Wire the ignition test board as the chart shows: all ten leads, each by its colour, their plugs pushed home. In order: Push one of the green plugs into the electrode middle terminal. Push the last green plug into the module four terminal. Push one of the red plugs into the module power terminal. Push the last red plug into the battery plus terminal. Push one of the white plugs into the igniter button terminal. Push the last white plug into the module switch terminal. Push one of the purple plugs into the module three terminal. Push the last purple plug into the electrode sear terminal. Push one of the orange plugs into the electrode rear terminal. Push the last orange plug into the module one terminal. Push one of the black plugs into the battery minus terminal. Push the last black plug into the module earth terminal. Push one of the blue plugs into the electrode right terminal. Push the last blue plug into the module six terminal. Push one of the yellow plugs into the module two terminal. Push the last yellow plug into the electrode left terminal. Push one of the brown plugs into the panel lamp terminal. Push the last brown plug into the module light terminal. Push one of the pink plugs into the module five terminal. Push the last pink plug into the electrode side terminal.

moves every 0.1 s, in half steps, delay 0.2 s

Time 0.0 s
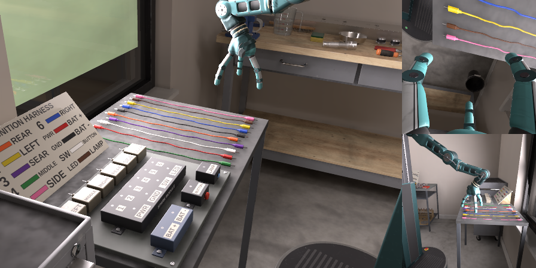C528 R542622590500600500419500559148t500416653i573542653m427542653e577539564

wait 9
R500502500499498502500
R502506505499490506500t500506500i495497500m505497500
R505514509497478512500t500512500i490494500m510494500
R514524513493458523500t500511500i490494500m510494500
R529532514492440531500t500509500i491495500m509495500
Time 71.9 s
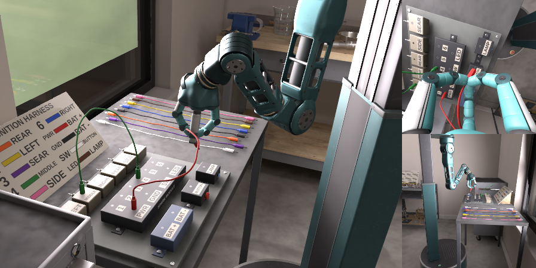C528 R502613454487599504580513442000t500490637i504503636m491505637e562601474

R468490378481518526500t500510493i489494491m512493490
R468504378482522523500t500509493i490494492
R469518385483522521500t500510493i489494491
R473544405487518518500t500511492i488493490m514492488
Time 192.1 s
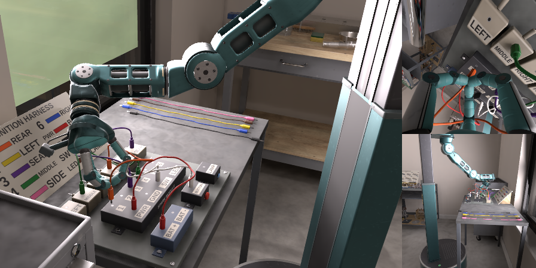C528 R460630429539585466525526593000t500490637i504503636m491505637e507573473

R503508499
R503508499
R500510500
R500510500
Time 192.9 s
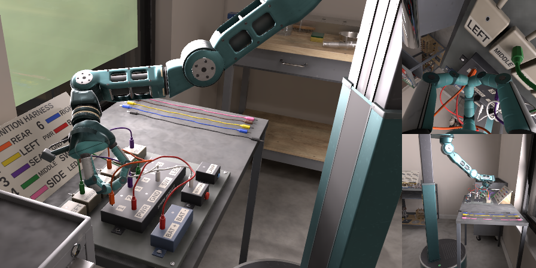C528 R461633429539585465525526593000t500490637i504503636m491505637e506572473

hold
R500506500
R500512500
R502520501
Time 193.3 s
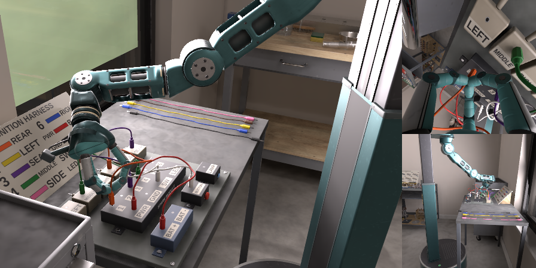C528 R460633429539585465525526593000t500490637i505503636m491505637e505572473

R502526501
R502532501
R501528498
R500530500
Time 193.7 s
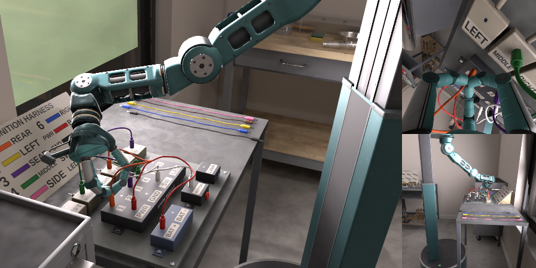C528 R460635429539585464525527593001t500490636i504503635m491505637e504570472

R500530500
hold
hold
hold
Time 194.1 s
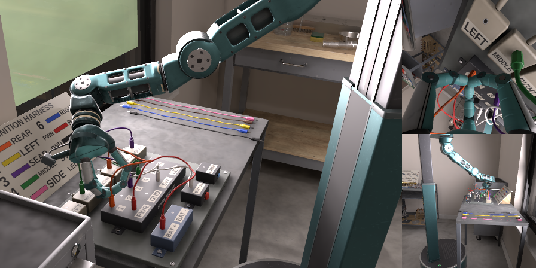C528 R460636429539585464525527593001t500490636i504502635m490506637e502568472

R502512501i486492489m517490487
R499498502500500500500t500509494i491495493m513493490
R492482507t500501498i501501499m504498496
R483462516t500496500i508505501m498501499
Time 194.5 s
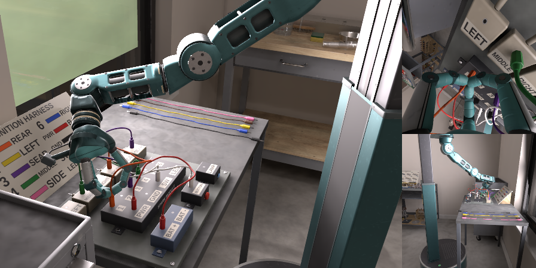C528 R460636429539585465525527593001t500490637i504502635m490506637e504571473

R467434540501500503500t500495500i509505501m497502499
R462420564505500504500
R464422589509500509500
R472438609514500513500
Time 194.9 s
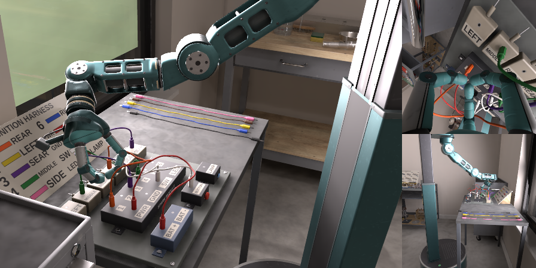C528 R455624436538586465525527593011t500485637i512507636m488507636e502568476

R483460623516500517500
R494476628519500520500
R501488631521498521500
R506498634522500524500
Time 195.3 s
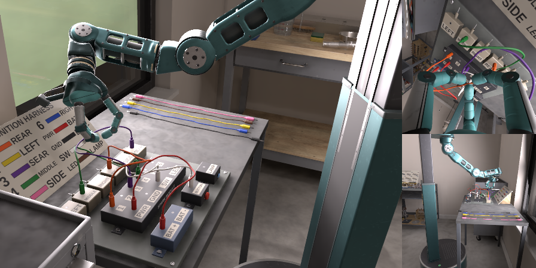C528 R450615461527593475522519595013t500485637i513507636m487507636e504570486

R510506631525502532500
R514512631526504537500
R515516629527504535500
R516518632526504528500
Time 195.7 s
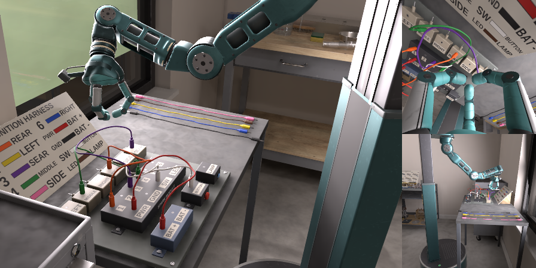C528 R451615489505599490521508597013t500485637i513508636m487507637e513578495

R515522629525502521500
R515526629523498516500
R515528629523496513500
R517530630520498514500
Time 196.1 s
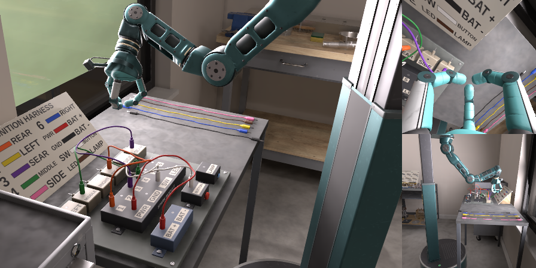C528 R453620516487599508522495598013t500485637i513508636m487507637e521583503

R519532627522498519500
R522536626523500522500
R521536617523500522500
R518536606521500521500
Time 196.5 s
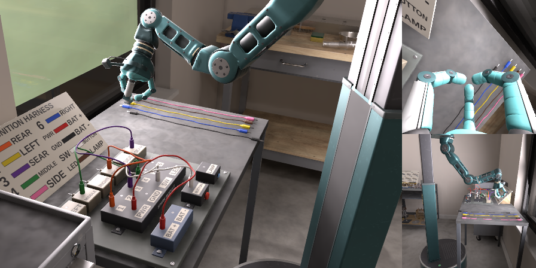C528 R456626544475594522522484596013t500485637i513508636m487507637e527584511

R514536587518500518500
R512534563514500513500
R507528537507500508500
R503520517
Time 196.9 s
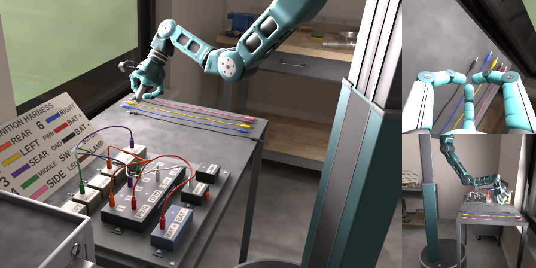C528 R459634563463587533524475594013t500485637i513508636m487507637e532585515

R500510504502500501500
R500504500
hold
hold
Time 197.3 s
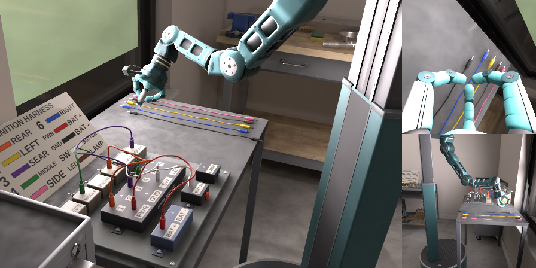C528 R459636565462586534525474593013t500485637i513508636m487507637e533585516

R496510505499496502500
R490524511499492502500
R485540517500490500500
R482548518500490500500
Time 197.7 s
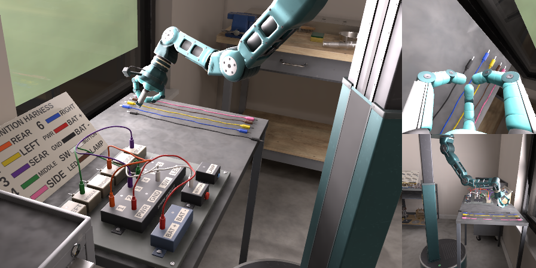C528 R458639566460586533522475594013t500485637i513508636m487507637e532583517

R482546514500492500500
R484538510
R484528506
R488520503
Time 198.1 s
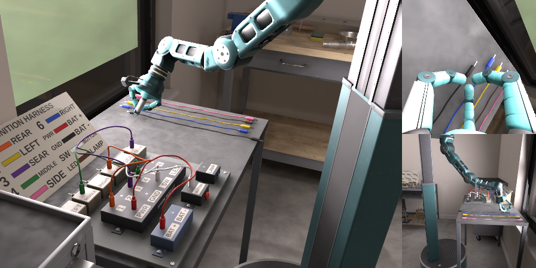C528 R455648569459586530517474595013t500485637i513508636m487507637e527576523

R489514504
R492508503
hold
hold
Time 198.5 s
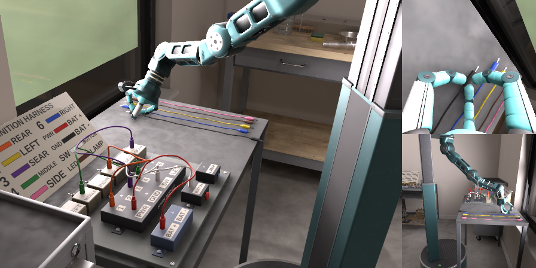C528 R452651570459586531517474595013t500485637i513508636m487507636e522570527

R500502500
hold
hold
Rt500503500i498499500m502499500
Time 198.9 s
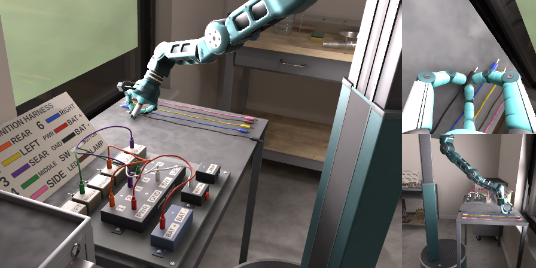C528 R452651570459586531517474595013t500485637i513508636m487507636e522569527

Rt500505500i496498500m504498500
R500502500499500502500t500505500i498499500m501499500
Rt500501498i498499499m502499498
Rt500503496i497498497m505497495
hold
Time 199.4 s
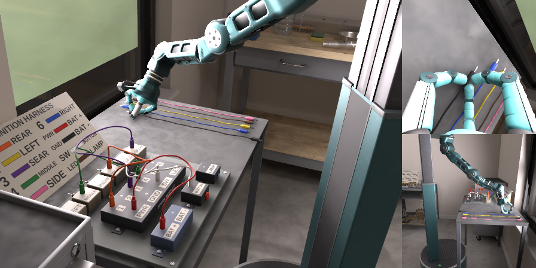C528 R452651570458586531517474595010t500488638i511506636m488507637e522569527

Rt500506497i496498498m507496496
R501500498t500506497
R501494498i497498500m507496496
R500482500t500505496m507496495
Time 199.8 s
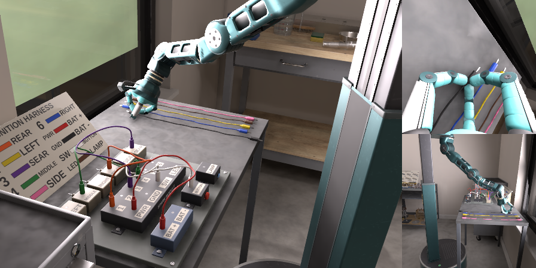C528 R452651570458586530517475595005t500489636i508505633m490506635e522570527

R500468500
R500456500t500505497i496498498
R500452500
R500458500
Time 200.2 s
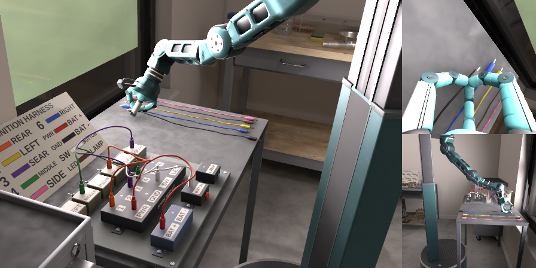C528 R452645570458586530517475595002t500490635i506504633m491505635e525574524

R500468500
R500482500
hold
hold
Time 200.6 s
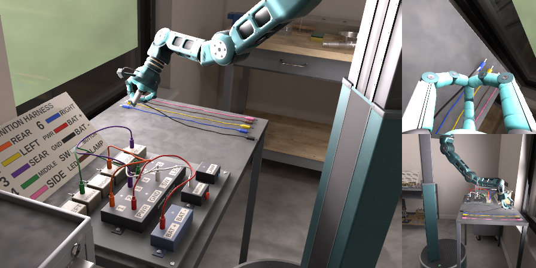C528 R452638570458586530517475595002t500490636i506503633m491505635e526576523

hold
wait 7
Rt500505497i496498501m507496496
hold
Rm507496495
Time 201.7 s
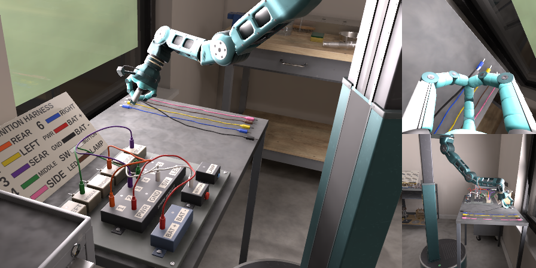C528 R452638570458586530517475595002t500490636i506503633m491505635e526576523

Ri496498500
Ri496498500
Ri496498500
hold
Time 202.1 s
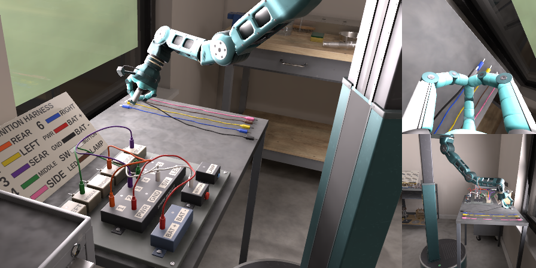C528 R452638570458586530517475595001t500490637i505503635m491505637e526576523

hold
hold
R500482500t500502499i498499499m502499499
R501460498t500505496i494496495m506496495
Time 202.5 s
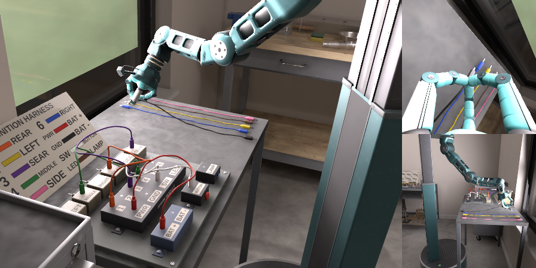C528 R452638570458586530517475595001t500490637i505503636m491505637e526576523

R503426490499500497500t500508494i490494492m510494492
R507402477497500496500t500509494i489494492m511493491
R512394452496500494500t500509493i489494491m512493490
R519406429495500493500t500511492i488493489m514492488
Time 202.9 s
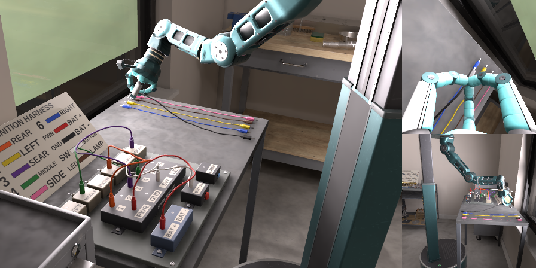C528 R453628568459586530517475595001t500490637i504502636m491505637e527577522

R520430421497506501500t500512491i486492488m515491487
R520452421501512512500i486492487m516491486
R525464407497516516500
R530466392490516515500
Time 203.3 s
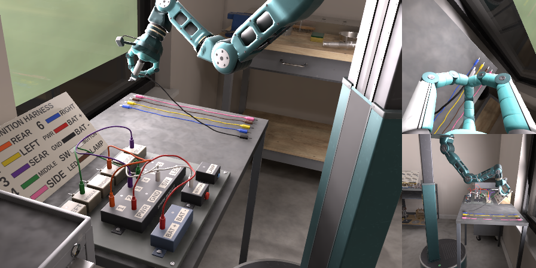C528 R457609553459586530521477595001t500490637i504502636m491505637e530584514

R533468381481514511500
R535474377474512508500
R534480374468510502500
R535484372466508497500
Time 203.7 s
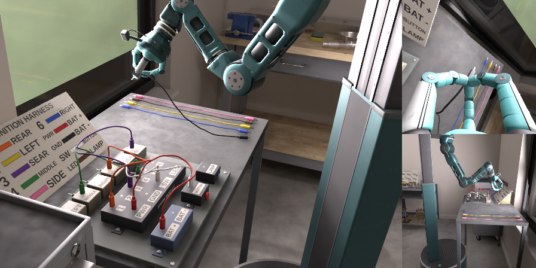C528 R464603529455586525533490594001t500490637i504502636m491505637e538593502

R533488372464504492500
R533494372462500486500
R533498372462496482500
R533500372466494479500
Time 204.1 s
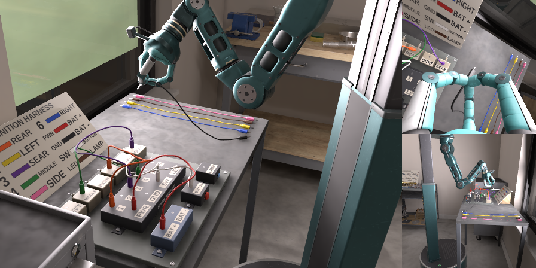C528 R472600502460592505537511592001t500490637i504502636m491505637e542596494

R531504371470488475500
R531508371472484471500
R530512373478480467500
R530516373483476465500
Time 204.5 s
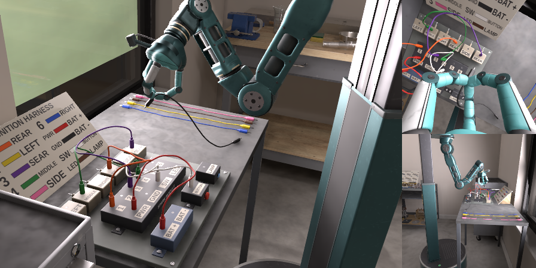C528 R478601479474596486534523591001t500490637i504502636m491505637e543597488

R529522372488472465500
R529528372493470463500
R527538375499466462500
R526550382503464461500
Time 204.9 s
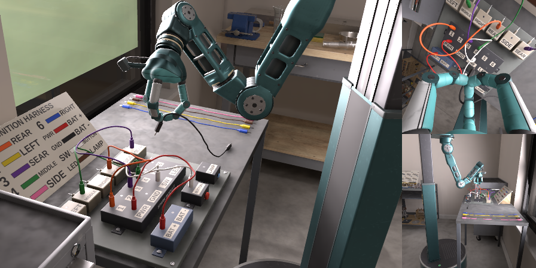C528 R487606449506596474522524595000t500490637i504502636m491505637e539596480

R521564401502470468500
R516574426501480476500
R510574456
R505568480497498496500
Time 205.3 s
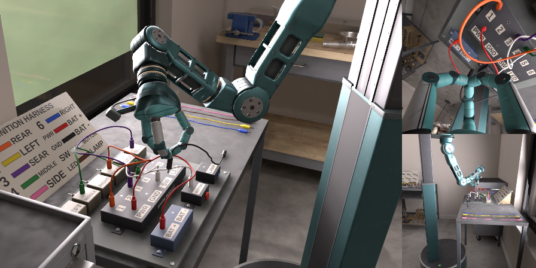C528 R492616430532593480508518598000t500490637i504502636m491505637e534593471

R503550495
R500530500t500509493i489494491m512493490
R499514502i490494492m512493491
hold
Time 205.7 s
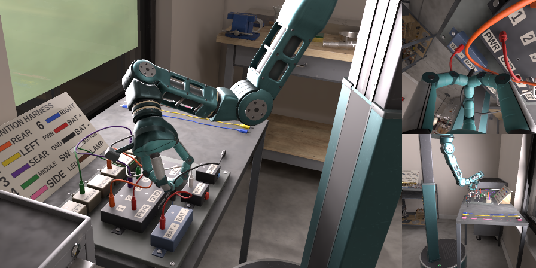C528 R494628425536591480506519598000t500490637i504502636m491505637e536594471

hold
hold
R498502499500500496500
R496504498500500491500
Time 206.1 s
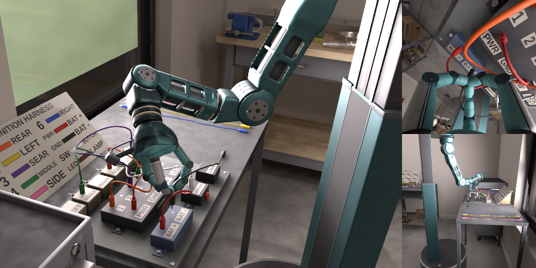C528 R494629425535591480506519598000t500490637i504502636m491505637e536595471

R496506498
R498508499
R503508499
R504508500
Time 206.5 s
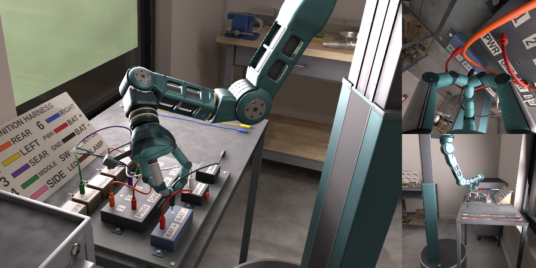C528 R493630425539590480507519598000t500490637i504502636m491505637e535594471

R503508499
R500510500
R500510500
R499512502
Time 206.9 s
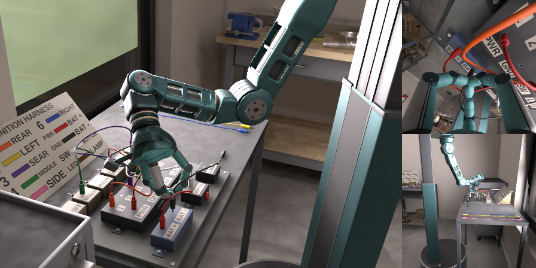C528 R494632425539590480507519598000t500490637i504502636m491505637e535594471

R499510502501500498500t500510493i488493490m513492489
Rt500512492i487492489m514492488
Rt500513491i486492487m516491486
hold
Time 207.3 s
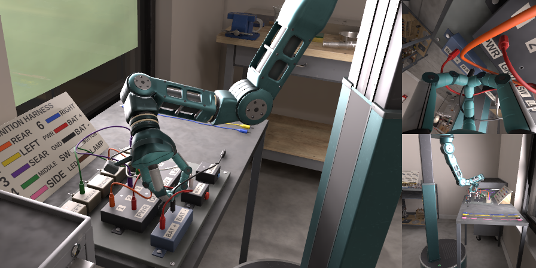C528 R494633425539590480507519598000t500490637i504502636m491505637e535594471

R500504500
R500512500
R502520501
R502526501
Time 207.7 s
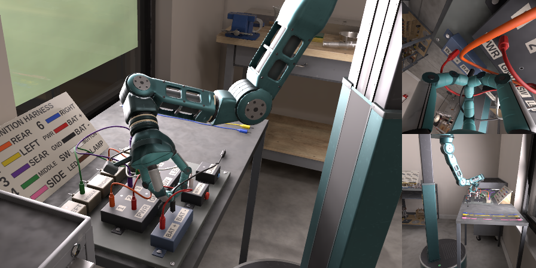C528 R494633425539590480507519598000t500490637i504502636m491505637e535594471

R502530501
R500530500
R500528500
R500528500
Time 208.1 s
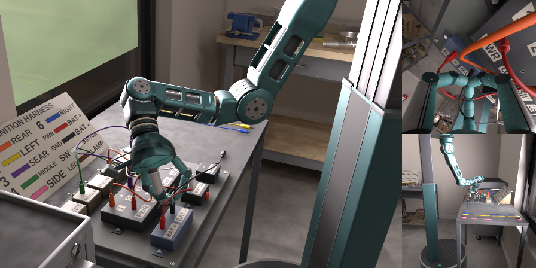C528 R494635425539590479507520598001t500490637i504502635m490506637e535594471

hold
hold
hold
R500510500t500513491
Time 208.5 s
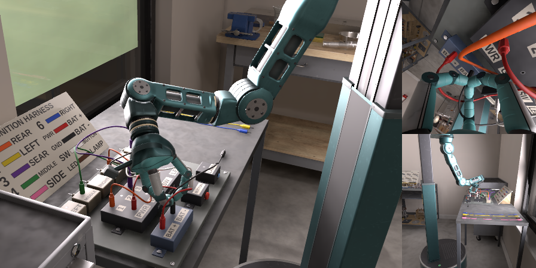C528 R494636425539590479507520598001t500490636i504502635m490506637e535594471

R500498500502500501500t500509494i491495493m513493490
R498490499500500500500t500501497i501501498m504498495
R494480504t500496500i508505501m498501499
R477462516t500495500i509505501m497502499
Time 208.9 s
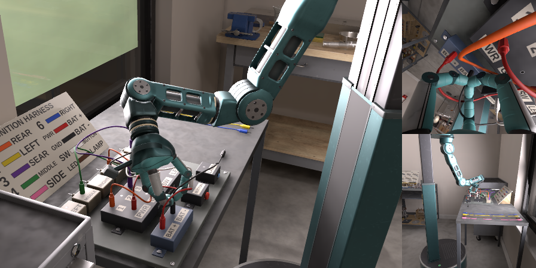C528 R493635425539590480507519598001t500490636i504502635m490506637e536594471

R458450527
R446450534
R446458534
R465474521
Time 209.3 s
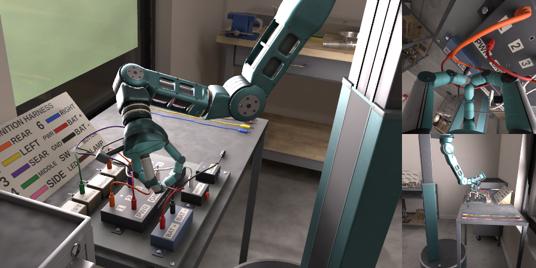C528 R485625431539590479507520598013t500485636i513507636m487507636e528591472

R488490507
hold
hold
hold
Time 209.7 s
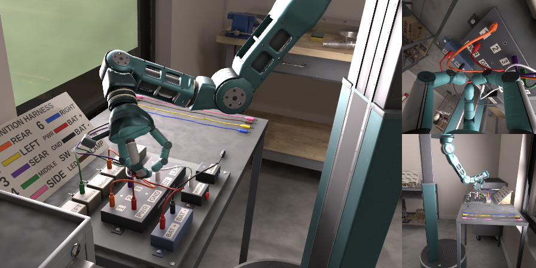C528 R482623432539590479507520598013t500485636i513507636m487508636e524588472

hold
hold
R500502500
hold
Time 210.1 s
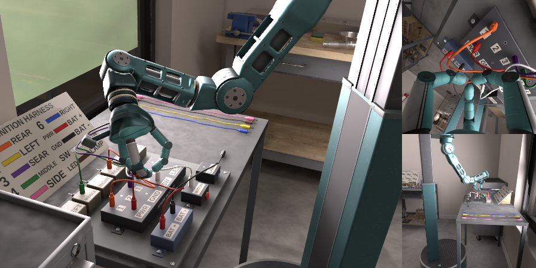C528 R482623432539590479507520598013t500485636i513507636m487508636e524588472

hold
hold
R500496500
R500486500e500488500
R500472500e500470500
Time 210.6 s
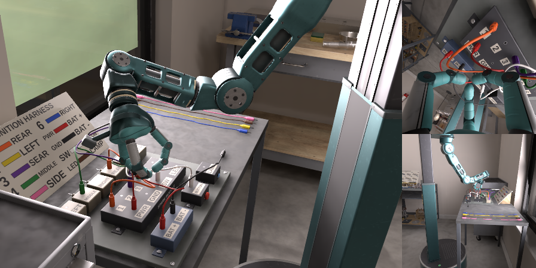C528 R482623432539590479507520598013t500485636i513507636m487508636e524588472

R500458500e500458500
R500448500e500456500
R500448500e498456499
R500454500e500456500
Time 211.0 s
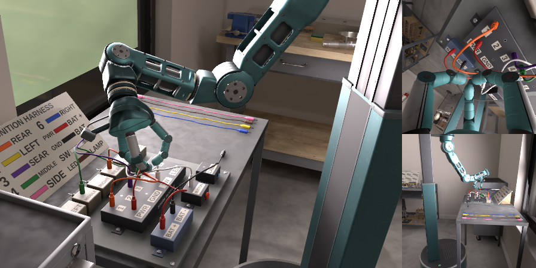C528 R482617432539590479507520598013t500485636i513507636m487508636e524581472

R500456500e500456500
R500456500e500456500
R500458500e500456500
R500458500e500456500
